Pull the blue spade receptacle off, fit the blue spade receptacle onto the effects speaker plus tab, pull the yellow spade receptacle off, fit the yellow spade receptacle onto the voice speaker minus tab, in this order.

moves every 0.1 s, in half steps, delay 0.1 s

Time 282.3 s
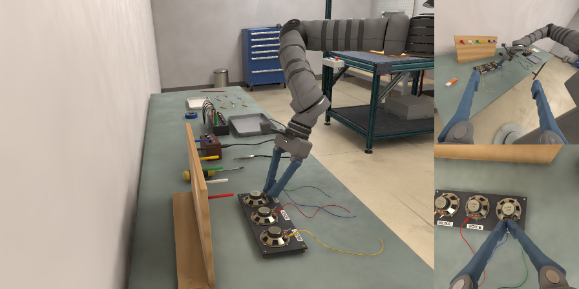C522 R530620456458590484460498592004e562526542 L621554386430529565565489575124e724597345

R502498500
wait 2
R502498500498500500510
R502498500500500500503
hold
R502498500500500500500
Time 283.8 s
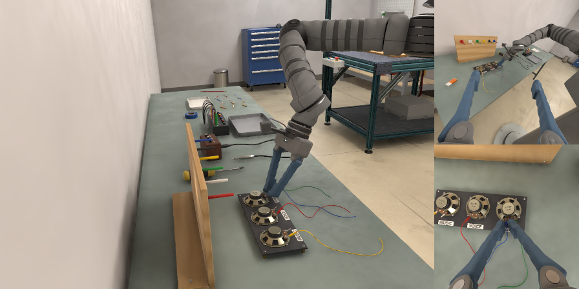C522 R531619456459590484460498592008e562526543 L621554386430529565565489575124e723597345

R519458506e509482514
R526444502500508502500
R531438491499518504500
R532446456499526506500
R532460421499528506500
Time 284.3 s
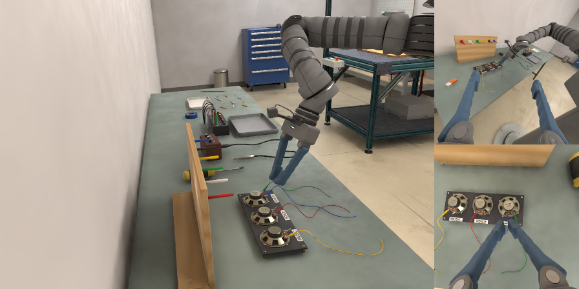C522 R537607455456589487468498595008e562522542 L621554386430529565565489575124e723597345

R527476397499528506500e449468353
R523488386499528506500
R522498386499526506500
R520504384499526506500
R516508385497526505500
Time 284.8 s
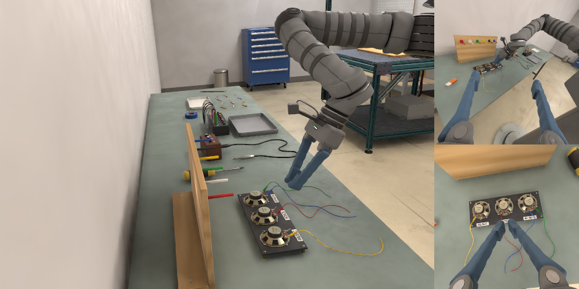C522 R542605433450586495487498599008e553517507 L621554386430529565565489575124e723597345

R511514388497526505500
R502526400497526505500
R493534421497524505500
R486538452
R482534480500506502500
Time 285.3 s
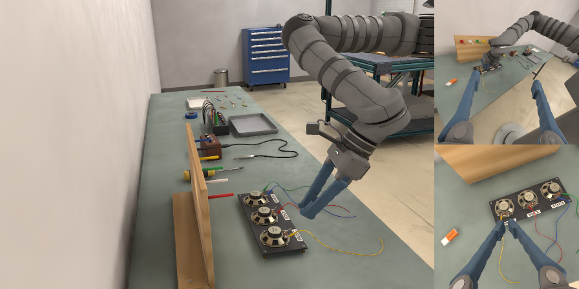C522 R542610410447584505509500600008e555523480 L621554386430529565565489575124e723597345

R483526494
R488518499
hold
hold
R500502502
